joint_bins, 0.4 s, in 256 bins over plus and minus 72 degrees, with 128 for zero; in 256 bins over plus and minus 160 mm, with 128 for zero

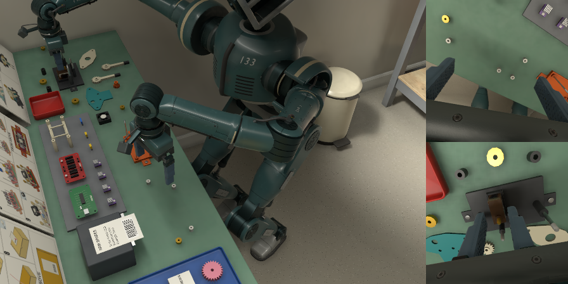R joints -47 107 47 81 -78 90 20, 437 -522 895, 0 0 -100, -29 -96 0, 30. L joints 109 28 -89 79 -75 103 -127, 508 134 991, 0 0 -100, 0 -100 0, 110. Torso joints 258. Base. Camera 899 772 1839, -47 -51 -72, -75 66 2

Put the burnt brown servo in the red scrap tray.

127 128 127 129 128 125 128 69 128 128 128 128 128 128 128 255 128 128 128 128
